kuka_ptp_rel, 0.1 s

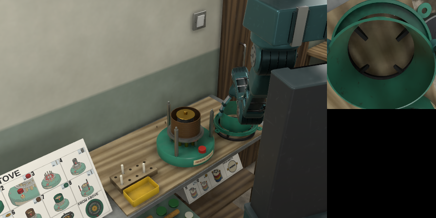R joints 17 24 78 -10 -63 -165, 555 -168 120, 0 0 -100, -86 52 0, 148, tips 0 -86 151, 72 42 152, -72 42 152. Torso joints 813. Base. Camera -667 501 1008, 82 -20 -54, -26 -97 -3

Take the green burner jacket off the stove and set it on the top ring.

PTP_REL {A1 0.05, A2 0.00, A3 0.16, A4 0.05, A5 -0.15, A6 -0.08}
GRIP(137.4)
SET_thumb({thumb_x 1.0, thumb_y -6.0, thumb_z -2.0})
SET_index({index_x 11.0, index_y 6.3, index_z -3.3})
SET_middle({middle_x -8.4, middle_y 6.0, middle_z -3.7})
